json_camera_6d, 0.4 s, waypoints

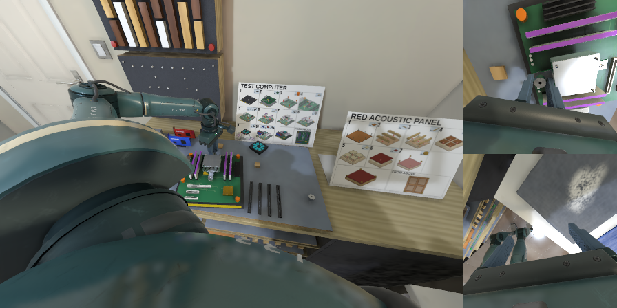R 503 329 147, 0 71 70, 69 50 -51, 110. L -80 -12 692, 1 71 70, -45 63 -63, 26. Base. Head 46 44. Camera 554, 0 -71 -70
{"right": {"position": [0.503, 0.329, 0.147], "rotation": [0.721, -0.485, 0.495, 0.693, 0.505, -0.514], "gripper": 0.110}, "left": {"position": [-0.080, -0.012, 0.692], "rotation": [0.893, 0.312, -0.325, -0.451, 0.630, -0.632], "gripper": 0.026}, "base": [0.000, 0.000, 0.000], "head": [0.805, 0.775]}

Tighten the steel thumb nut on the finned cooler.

{"right": {"position": [0.503, 0.329, 0.147], "rotation": [0.721, -0.485, 0.495, 0.693, 0.505, -0.514], "gripper": 0.110}, "left": {"position": [-0.080, -0.012, 0.692], "rotation": [0.893, 0.312, -0.325, -0.450, 0.630, -0.633], "gripper": 0.000}, "base": [0.000, 0.000, 0.000], "head": [0.802, 0.775]}
